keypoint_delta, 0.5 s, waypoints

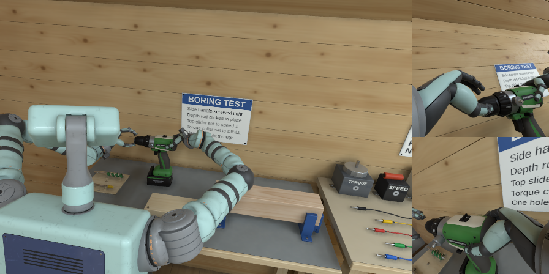R -141 559 1066, -85 53 4, 5 -1 100, 53, tips 14 8 104, 19 74 105, 4 74 105. L -295 532 1046, 84 35 42, -3 80 -60, 34, tips 12 -17 105, 18 -63 106, 4 -63 105. Base. Camera 776, 2 43 90, 100 -5 0

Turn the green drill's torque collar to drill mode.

R503502500501501516500501485t499536490i498474496m500485497 L504529486501490524501439511t500512500i500489500m500489500 B500500500
